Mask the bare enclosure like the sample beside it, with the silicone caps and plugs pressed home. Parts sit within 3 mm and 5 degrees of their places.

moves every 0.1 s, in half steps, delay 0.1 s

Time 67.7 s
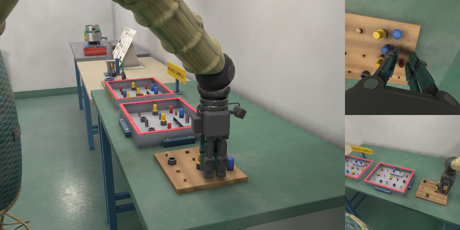C518 R525592444500600500515500401026e465471362

R500498500500500500484
hold
hold
hold
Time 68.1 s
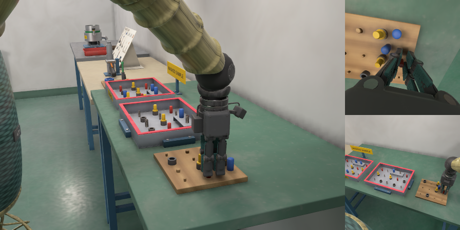C518 R525592443499600500515500401012e465471361

hold
hold
R500482500
R499462502
R496442511e480480495
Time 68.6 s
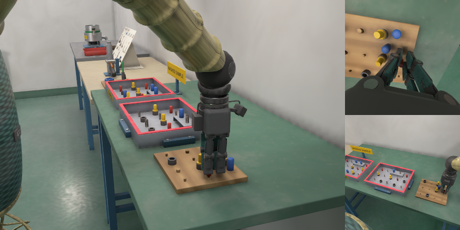C518 R526589443500600500515500401012e464470361

R489434526498498499500e482476503
R477450554
R465472582500498500500
R462488594500496500500e513480564
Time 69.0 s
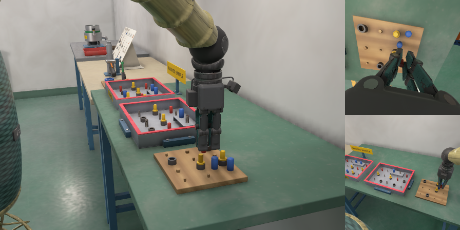C518 R522578452500600500516500401012e461465363

R461496596e517486566
R461502593502498501500e516486570
R460502595502496501500e514486574
R459500596e513488575
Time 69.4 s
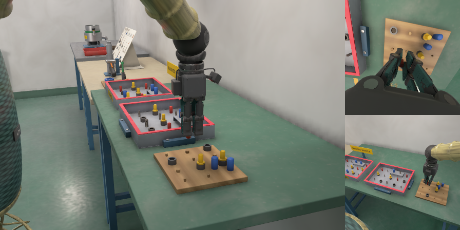C518 R513577473500600500519500402012e463460379

R460500595500498500500e510492576
R461498596502498501500e509494575
R459498596502496501500e508494577
R460500595e507496579
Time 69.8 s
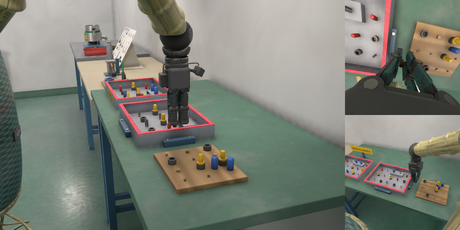C518 R505577494500600500521500402012e466458396

R460502595502498501500e504498579
R461500596502498501500e502500578
R460500595500496500500e499502579
R460500595e497504580
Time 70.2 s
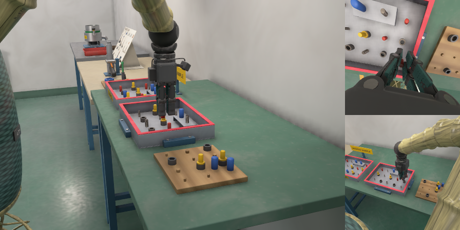C518 R496577516500600500523500403012e466457415

R460500595503498499500e495506579
R462498594503498499500e495508579
R462500594502496501500e494510580
R460502595e491514581
